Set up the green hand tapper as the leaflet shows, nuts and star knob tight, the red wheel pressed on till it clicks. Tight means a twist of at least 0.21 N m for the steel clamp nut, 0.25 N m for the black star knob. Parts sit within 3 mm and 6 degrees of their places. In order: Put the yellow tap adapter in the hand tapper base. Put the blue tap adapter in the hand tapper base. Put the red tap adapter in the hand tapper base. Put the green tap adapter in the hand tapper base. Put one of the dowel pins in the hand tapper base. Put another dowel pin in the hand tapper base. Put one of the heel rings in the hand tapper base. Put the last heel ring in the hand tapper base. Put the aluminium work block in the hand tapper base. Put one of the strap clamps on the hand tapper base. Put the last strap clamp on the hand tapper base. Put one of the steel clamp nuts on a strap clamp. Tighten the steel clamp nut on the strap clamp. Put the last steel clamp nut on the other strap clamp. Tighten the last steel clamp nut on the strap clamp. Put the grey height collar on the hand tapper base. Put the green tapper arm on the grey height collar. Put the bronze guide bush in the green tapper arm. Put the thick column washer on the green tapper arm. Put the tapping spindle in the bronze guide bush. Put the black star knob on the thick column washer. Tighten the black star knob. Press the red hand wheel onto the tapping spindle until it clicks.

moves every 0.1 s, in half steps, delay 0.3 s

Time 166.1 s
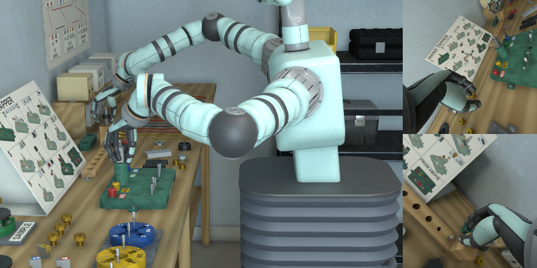C515 R417631773500600500400500504023t513522605i520557606m505558606e506558790 L449614617498600503585503447019t513476605i520445605m505445605e516577546

L517476397496492497500
R502500500 L519474400496492497500e564354540
L520472404496490499500e553390544
Re496498497 L521472406496490499500
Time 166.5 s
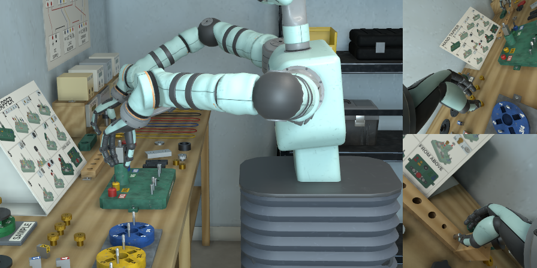C515 R417637773500600500400500506023t513522605i520557606m505558606e504561789 L452609594499600502588502452019t513477605i520445605m505445605e535553544

L521478419498494500500
L520484437498496500500
L516488456
L511492476
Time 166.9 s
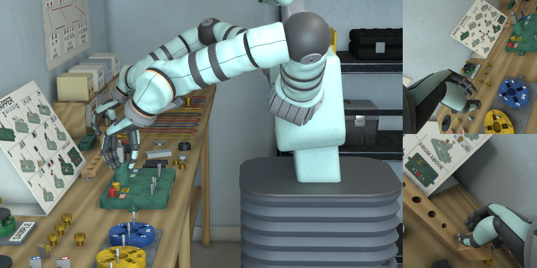C515 R417638773500600500400500506023t513522605i520557606m505558606e504560789 L456603574499600501591501458019t513477605i520445605m505445605e546537551

L506494489
hold
hold
hold
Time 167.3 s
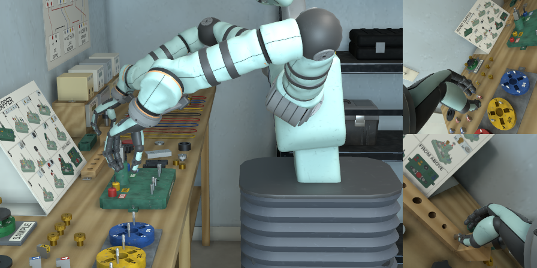C515 R417637773500600500400500506023t513522605i520557606m505558606e504560789 L459602567499600500591501459019t513477605i520445605m505445605e549536552

hold
L502498500500498500500
hold
hold
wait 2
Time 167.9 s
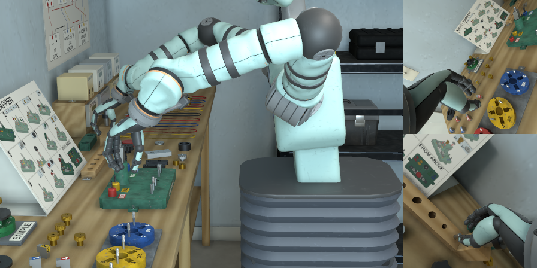C515 R417637773500600500400500506023t513522605i520557606m505558606e504560789 L459602567500600500592500460019t513477605i520445605m505445605e549536552

R502498502 L504498501
L504498503
L504496503
R504498501
hold
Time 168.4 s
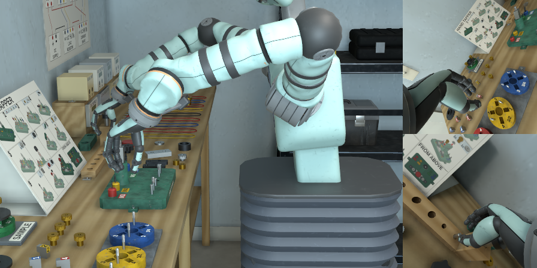C515 R417638773500600500400500506023t513522605i520557606m505558606e504560789 L459602567500600500592500460019t513477605i520445605m505445605e549536552

hold
R501508504
R501520506500502500500
R501524504
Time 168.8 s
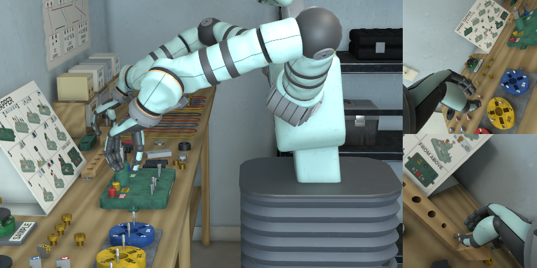C515 R417638773500600500400500506023t513522605i520557606m505558606e504560789 L459602567500600500592500460019t513477605i520445605m505445605e549536552

R502526502
R502520502
R502514500
hold
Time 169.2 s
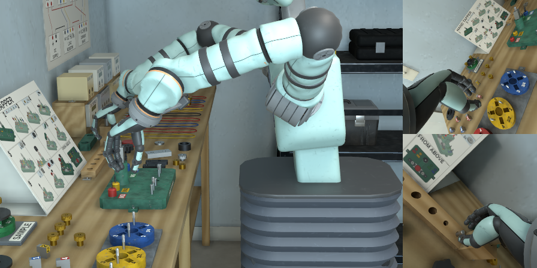C515 R416644774500600500400500507023t513522605i520557606m505558606e503564788 L459602567500600500592500460019t513477605i520445605m505445605e549536552

hold
hold
hold
hold
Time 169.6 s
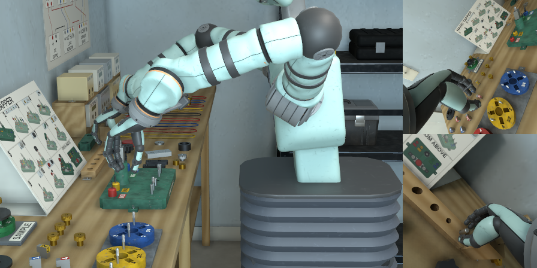C515 R416646774500600500400500507023t513522605i520557606m505558606e502565788 L459602567500600500592500460019t513477605i520445605m505445605e549536552

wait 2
Rt500505500i500494500m500494500
hold
Rt500505500i500493500m500494500
Rt500505500i500493500m500494500
Rt500505500i500493500m500494500
Rt500505500i500493500m500494500
Rt499506499i500494499m500494499
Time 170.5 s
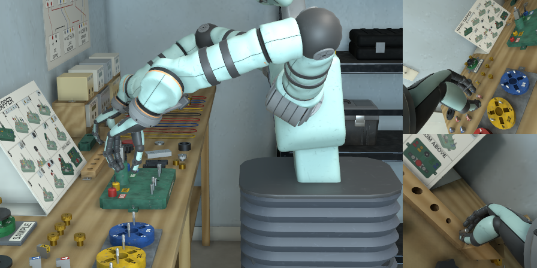C515 R416646774500600500400500507012t513527605i520551606m505552606e502565788 L459602567500600500592500460019t513477605i520445605m505445605e549536552

Rt500503499i500497499m500498499
Rt500505498i499497498m500498498
Ri499499499
hold
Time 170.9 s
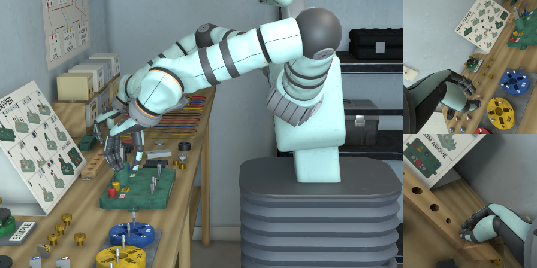C515 R416646774500600500400500507003t513530605i520544606m506546606e502565788 L459602567500600500592500460019t513477605i520445605m505445605e549536552

hold
R504486501
R504474499
R505464497500498500500
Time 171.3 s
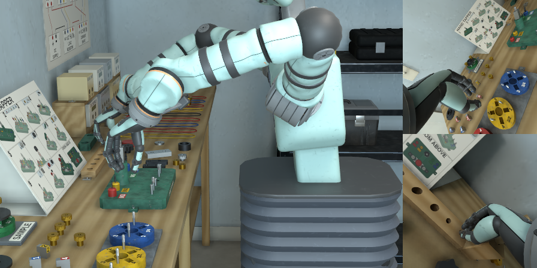C515 R416646774500600500400500507003t513530604i520545605m506547605e502565788 L459602567500600500592500460019t513477605i520445605m505445605e549536552

R508456491500496500500
R524450472500492500500e517466507
R540448450498488500500e527460509
R555456433498486500500e528466511
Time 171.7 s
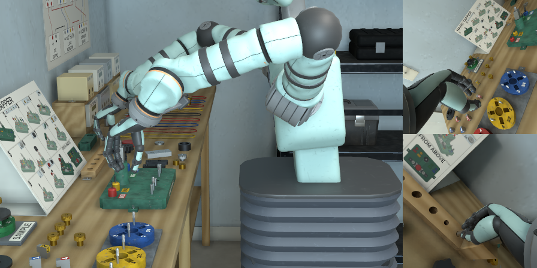C515 R417640774500600500400500506003t513530604i520545605m506547605e505561789 L459602567500600500592500460019t513477605i520445605m505445605e549536552

R564472420500484500500e526476511
R565480414500484498500e517480505
R567486413498484498500
R567488413498482500500
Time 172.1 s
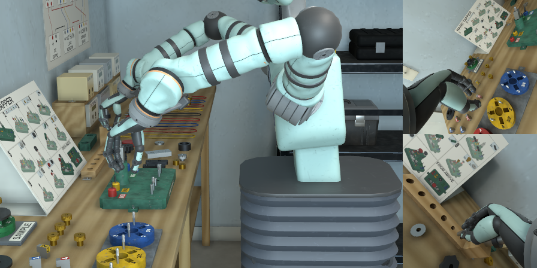C515 R425631764499600500400499498003t513530604i520545605m506547605e510555791 L459602567500600500592500460019t513477605i520445605m505445605e549536552

R567488413498484498500
R566488417500484498500
R561488422500484500500
R551490434498488498500
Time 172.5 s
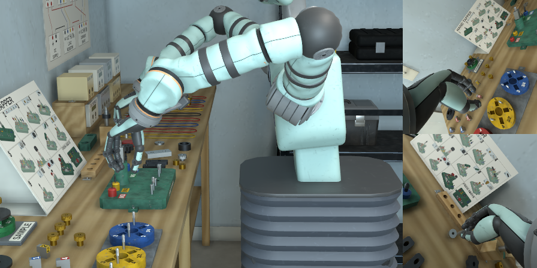C515 R441627743499600500401499484003t513530604i520545605m506547605e513551793 L459602567500600500592500460019t513477605i520445605m505445605e549536552

R542492447498490498500
R529496465e488494490
R518496481e492492490
R510496492
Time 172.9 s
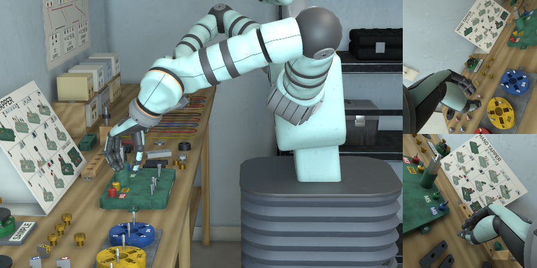C515 R452625729499600500403499475003t513530604i520545605m506547605e512550791 L459602567500600500592500460019t513477605i520445605m505445605e549536552

hold
hold
hold
Rt502504499m499497499 B499504500
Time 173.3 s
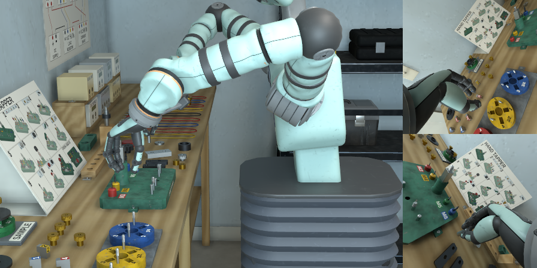C515 R457625723500600500404500473003t513530604i520545605m506547605e510549790 L459602567500600500592500460019t513477605i520445605m505445605e549536552

B496514500
B492528500
B489541500
B486550500
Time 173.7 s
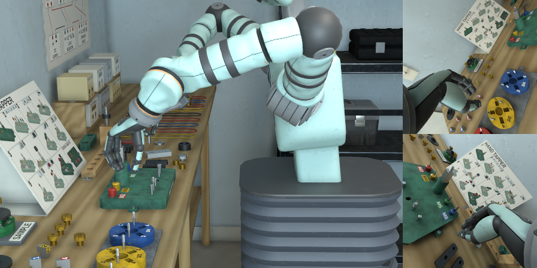C515 R457626722500600499404500473003t514530604i520545606m505547605e511549787 L459602566500600499592500460019t513477605i520445605m505445605e549536549

B485553501
Rt499505499 B486550501
B488542500
B491530500
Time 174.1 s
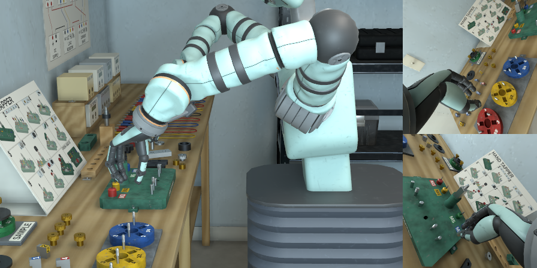C515 R462625698500600500404500473002t514530605i520545606m505546605e515549765 L464602542500600500592501460019t513477605i520445605m505445605e554536528

B495516500
hold
hold
R502498502
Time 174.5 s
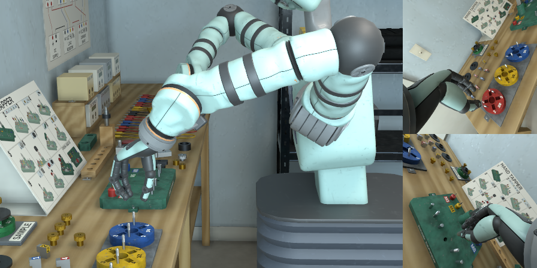C515 R465625684500600501404500473002t514531605i520545606m505547606e519549752 L467603528500600501592501460019t513477605i520445605m505445605e557536514

hold
hold
hold
hold
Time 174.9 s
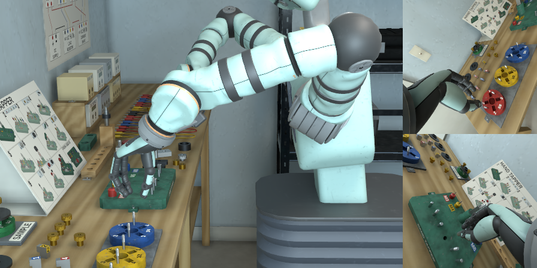C515 R464625686500600500404500473002t514531605i520545606m505547606e518549751 L467602530500600500592500460019t513477605i520445605m505445605e557536514

hold
R501500504
R502508502
R502520500
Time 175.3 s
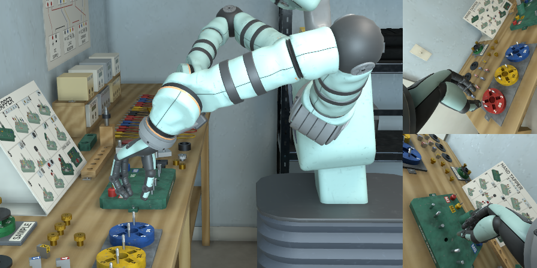C515 R465625685500600500404500473002t514531605i520545606m505547606e518549751 L467602529500600500592500460019t513477605i520445605m505445605e557536514

R504536503
R501546504
R501544504
R502538502
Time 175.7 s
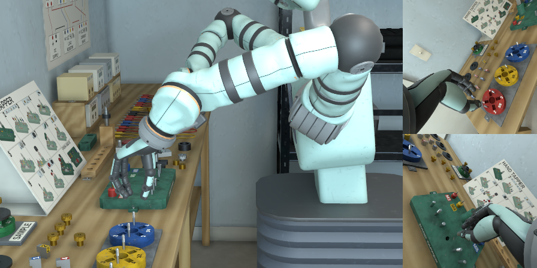C515 R465630685500600500404500473002t514531605i520545606m505547606e516552751 L467602529500600500592500460019t513477605i520445605m505445605e557536514

R502526502t499504499
R504514503
R504506501
R502500500
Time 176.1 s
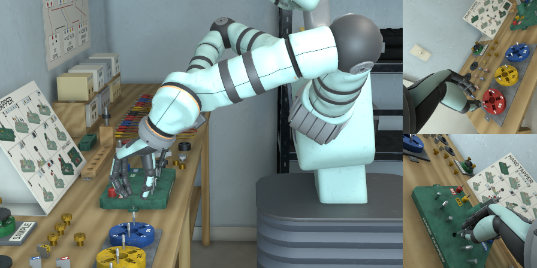C515 R464639685500600500404500473002t514531605i520545606m505547606e514557751 L467602529500600500592500460019t513477605i520445605m505445605e557536514

hold
hold
hold
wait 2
R504498501500498500500
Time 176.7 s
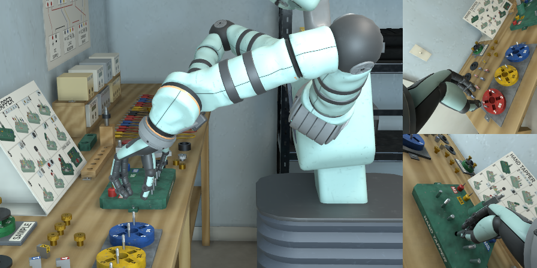C515 R464640686500600500404500473002t513531605i520545605m505547606e513559751 L467602529500600500592500460019t513477605i520445605m505445605e557536514

R504500499502498502500
R502502498
R502502500500500500500
R502502502
R502502500
R502504500
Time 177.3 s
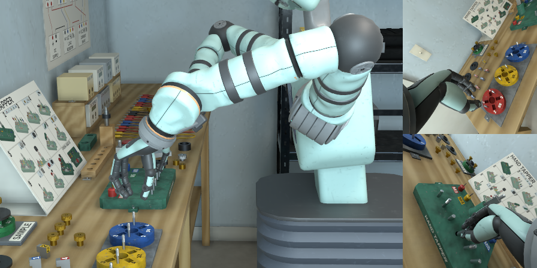C515 R465641685499600501404499472002t513531605i520545605m505547606e513560751 L467602529500600500592500460019t513477605i520445605m505445605e557536514

R502506502
hold
hold
hold
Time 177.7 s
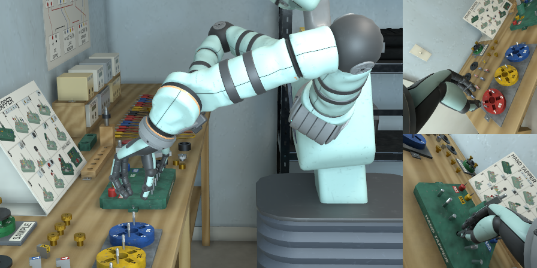C515 R465642685499600501404499472002t513531605i520544605m505547605e512560751 L467602529500600500592500460019t513477605i520445605m505445605e557536514

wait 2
R504496501
R504490503
R502490502497500504500
R504494501495500503500
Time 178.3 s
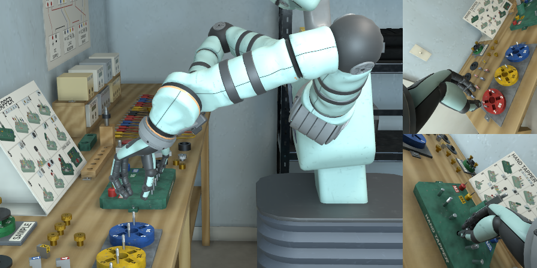C515 R465642685499600501404499472002t513531605i520544605m505547605e513560751 L467602529500600500592500460019t513477605i520445605m505445605e557536514

R504496501
hold
R502498500500500502500
hold
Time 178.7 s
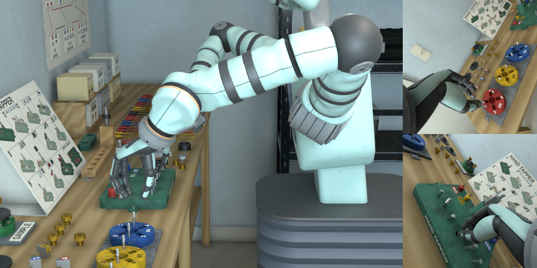C515 R465641685498600499404498472002t513531605i520544605m505547605e514560752 L467602529500600500592500460019t513477605i520445605m505445605e557536514

hold
hold
hold
R502498500499500504500
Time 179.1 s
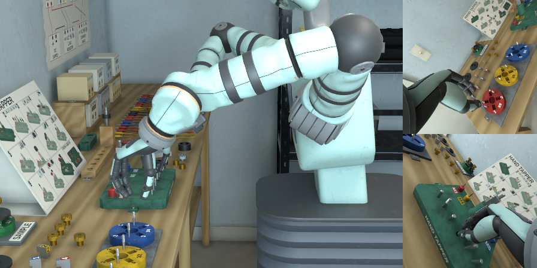C515 R465641685497600499404497472002t513531605i520544605m505547605e514561752 L467602529500600500592500460019t513477605i520445605m505445605e557536514

R502500500501500508500
R502502500
R502502502
R502502502
R504504501
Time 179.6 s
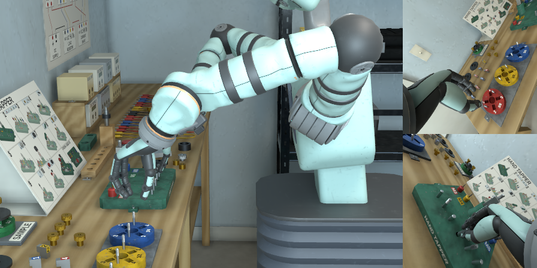C515 R465642685494600499404494472002t513531605i520544605m505547605e514562753 L467602529500600500592500460019t513477605i520445605m505445605e557536514

R504506501
R502506502
R502504502
hold
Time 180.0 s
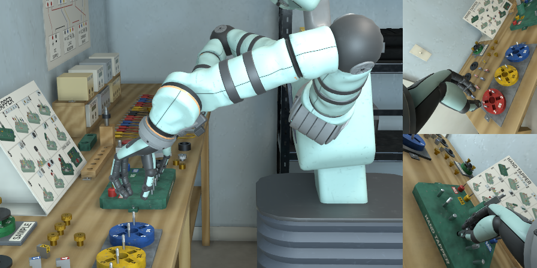C515 R465643685494600499404493472002t513531605i520544605m505547605e514563753 L467602529500600500592500460019t513477605i520445605m505445605e557536514

hold
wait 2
R502496502e497494495
R502492502498500498500e497486493
R502490500499500496500e497488493
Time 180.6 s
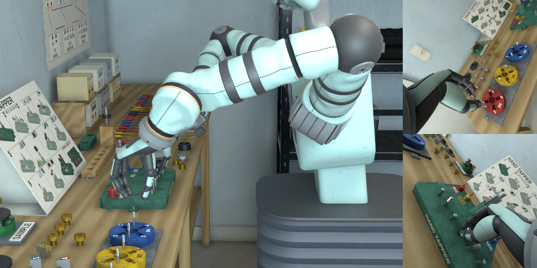C515 R465643685494600499404493472002t513531605i520544605m505547605e514563753 L467602529500600500592500460019t513477605i520445605m505445605e557536514

R504492501501500496500e498492498
hold
R502496500500500498500
hold
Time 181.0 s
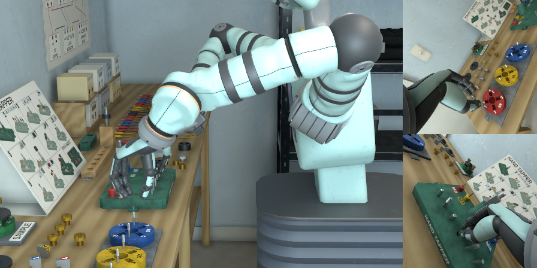C515 R465642685496600498404495472002t513531605i520544605m505547605e514561752 L467602529500600500592500460019t513477605i520445605m505445605e557536514

R502498500
hold
hold
hold
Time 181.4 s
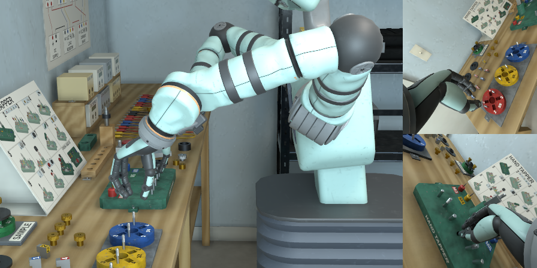C515 R465642685497600499404497472002t513531605i520544605m505547605e513560752 L467602529500600500592500460019t513477605i520445605m505445605e557536514

R502500502501500506500
R504500503502500511500
R504502501
R502502500500500502500
R502502502
R502504502
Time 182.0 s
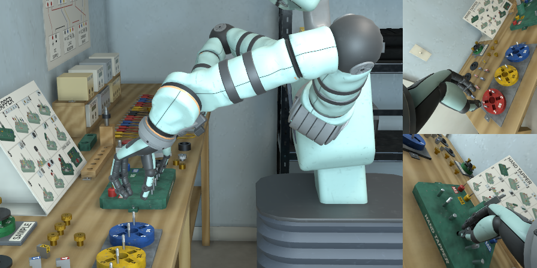C515 R465642685493600500404493472002t513531605i520544605m505547605e514562752 L467602529500600500592500460019t513477605i520445605m505445605e557536514

R502504500
R502506500
hold
R502502502
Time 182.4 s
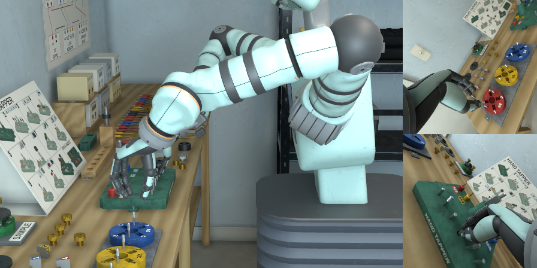C515 R465643685492600500404492472002t513531605i520544605m505547605e513563752 L467602529500600500592500460019t513477605i520445605m505445605e557536514

hold
hold
hold
R502496502
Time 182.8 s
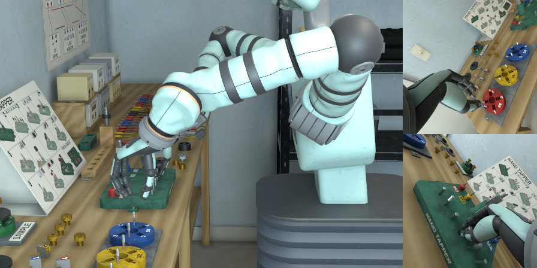C515 R465644685492600500404492472002t513531605i520544605m505547605e513564752 L467602529500600500592500460019t513477605i520445605m505445605e557536514

R502492502498500500500
R502490502496500497500
R502490502495500493500
R502494500495500493500
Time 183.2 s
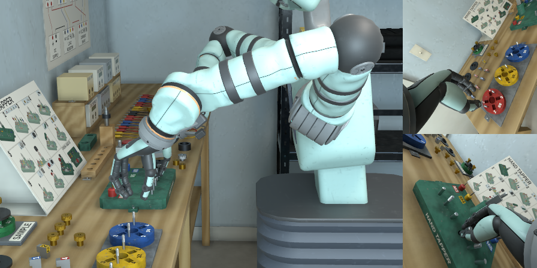C515 R465644685492600499404492472002t513531605i520544605m505547605e514563753 L467602529500600500592500460019t513477605i520445605m505445605e557536514

R502498500497500495500
hold
hold
hold
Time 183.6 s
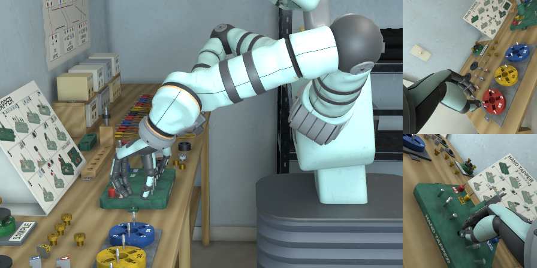C515 R465643685497600496404496472002t513531605i520544605m505547606e514562753 L467602529500600500592500460019t513477605i520445605m505445605e557536514

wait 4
R502498498504500503500
R505500497505500507500
R505502497503500505500
R502502498
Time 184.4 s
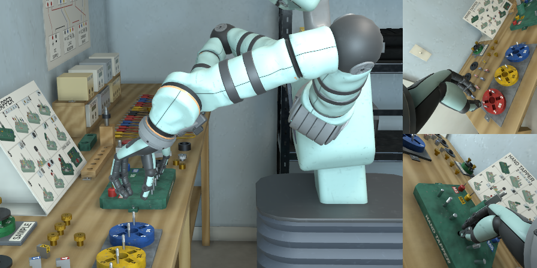C515 R465643685496600497404496472002t513531605i520544605m505547606e514562752 L467602529500600500592500460019t513477605i520445605m505445605e557536514

R502502500
R502502502
R502504502
R502504500
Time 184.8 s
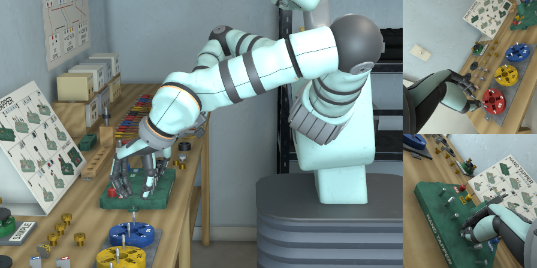C515 R465644685494600499404494472002t513531605i520544605m505547606e513563752 L467602529500600500592500460019t513477605i520445605m505445605e557536514

hold
hold
hold
hold
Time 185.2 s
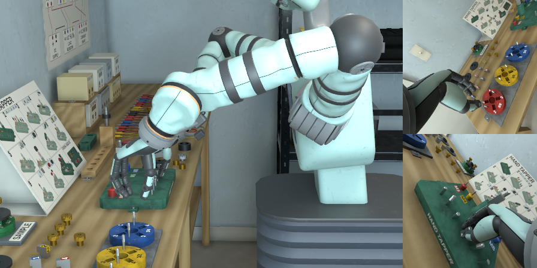C515 R465645685494600499404494472002t513531605i520544605m505547606e513564752 L467602529500600500592500460019t513477605i520445605m505445605e557536514

hold
R502504502
R502508502
R502508500
R502506500
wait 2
